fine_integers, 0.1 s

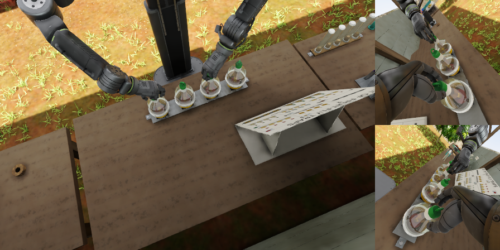R 503 -236 153, 0 0 -100, 7 100 0, 47, tips 11 9 104, 20 69 105, 5 70 105, -8 33 51, -18 33 46. L 504 12 154, 0 2 -100, -29 96 1, 20, tips 12 -22 104, 20 -55 105, 5 -55 105, -9 -36 47, -18 -35 43. Base. Camera 957 -201 841, -38 6 -92, 35 93 -8
50344,-23619,15335,-1108,-31389,69,4745,1067,939,10390,1971,6917,10523,489,6971,10523,-801,3335,5141,-1770,3281,4603,50412,1166,15420,-4590,31018,231,1981,1211,-2231,10433,2032,-5473,10531,456,-5472,10472,-858,-3600,4689,-1836,-3496,4306,0,0,0

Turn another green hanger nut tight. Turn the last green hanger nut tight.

50343,-23483,15371,-1105,-31395,78,5251,1175,689,10387,1978,7175,10514,487,7191,10520,-805,3325,5285,-1785,3249,4942,50274,1408,15389,1549,31392,61,471,1407,-4324,9734,1849,-4359,10226,453,-4719,10168,-864,-3604,4662,-1804,-3501,4323,19,2,0
